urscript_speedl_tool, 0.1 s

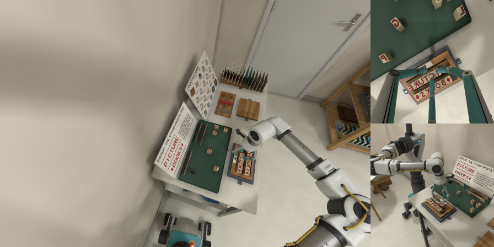R 315 861 348, 1 100 7, 98 -3 18, 31, tips 0 -22 199, 17 10 199, -20 11 199. Camera 936, 0 84 54, 100 1 0

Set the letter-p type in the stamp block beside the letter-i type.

speedl(in_tool([-0.067, -0.221, 0.011, 0.00, -0.10, 0.19]), a=5)
rq_move(207)
set_thumb([0.000, -0.014, 0.002])
set_index([0.000, 0.000, 0.000])
set_middle([0.000, 0.000, 0.000])
